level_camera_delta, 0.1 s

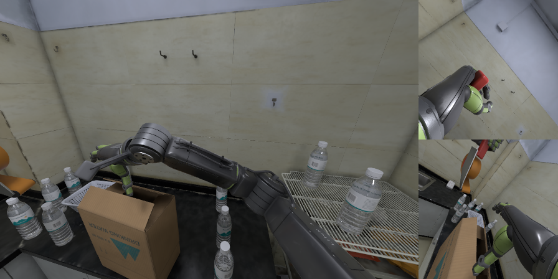R -276 241 333, -36 91 21, -79 -42 45, 96, tips 15 -30 112, 21 124 112, 4 124 114, -13 124 110, -29 119 90. L -530 3 343, 85 -24 47, 53 31 -79, 0, tips 3 -20 122, 19 -30 92, 5 -37 66, -9 -32 63, -20 -32 61. Base. Head -13 21. Camera 1480, 0 35 94, 100 0 0

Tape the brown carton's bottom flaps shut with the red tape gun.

R500500500t500500500i500500500m500500499l500502499 L502499499500500502500t500499500i500500500m500497495r499498495l501499498 B500500500
